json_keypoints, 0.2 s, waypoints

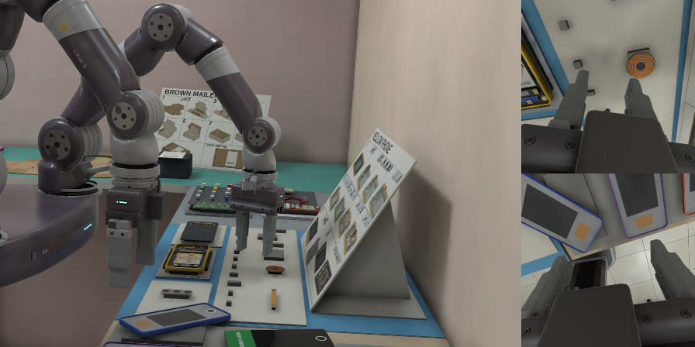R 354 -225 122, 0 0 -100, 0 -100 0, 94. L 463 161 54, -1 -1 -100, 97 -22 -1, 45. Base. Camera 694 -1142 455, -17 97 -19, 98 18 5
{"right": {"points": [354.5, -224.9, 242.2, 354.4, -167.9, 122.3, 354.4, -281.9, 122.2]}, "left": {"points": [464.3, 162.0, 174.2, 494.7, 154.1, 53.9, 431.7, 168.5, 54.4]}, "base": [0.0, 0.0, 0.000]}

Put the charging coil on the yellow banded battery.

{"left": {"points": [495.6, 161.1, 162.8, 527.5, 156.5, 42.8, 463.5, 165.0, 42.8]}}
